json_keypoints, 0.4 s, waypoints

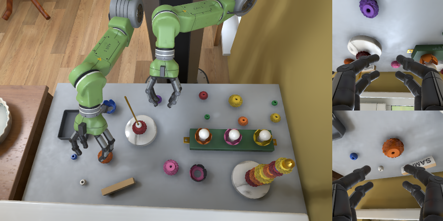R 486 -379 91, 53 -25 -81, 42 91 0, 62, tips 18 -39 146, 18 39 146, -18 38 146, -18 -38 146. L 357 -124 114, 59 -17 -79, 28 96 0, 31, tips 18 24 146, 18 -24 146, -18 -23 146, -18 24 146. Base. Camera 697 -135 753, -43 2 -90, 16 99 -5
{"right": {"points": [421.5, -348.9, 187.5, 468.1, -416.4, 90.7, 503.0, -341.9, 90.5], "thumb": [18.4, -39.2, 146.4], "index": [18.4, 39.1, 146.0], "middle": [-18.4, 38.1, 146.1], "ring": [-18.4, -38.1, 146.1]}, "left": {"points": [286.5, -103.2, 208.6, 364.0, -99.4, 113.5, 349.6, -148.6, 113.6], "thumb": [18.2, 23.6, 146.2], "index": [18.4, -23.6, 146.1], "middle": [-18.4, -23.5, 146.2], "ring": [-18.4, 23.9, 146.4]}, "base": [0.0, 0.0, 0.000]}

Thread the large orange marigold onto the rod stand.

{"right": {"points": [432.1, -336.9, 176.6, 479.0, -405.2, 80.3, 514.6, -330.1, 80.2], "thumb": [18.4, -39.2, 146.5], "index": [18.4, 39.0, 146.0], "middle": [-18.4, 38.4, 146.2], "ring": [-18.4, -38.4, 146.2]}, "left": {"points": [297.7, -9.5, 198.3, 365.4, 27.6, 103.1, 373.8, -21.9, 103.0], "thumb": [18.2, 22.9, 146.1], "index": [18.4, -23.8, 146.1], "middle": [-18.4, -23.6, 146.1], "ring": [-18.4, 23.7, 146.4]}, "base": [0.2, 0.0, 0.000]}
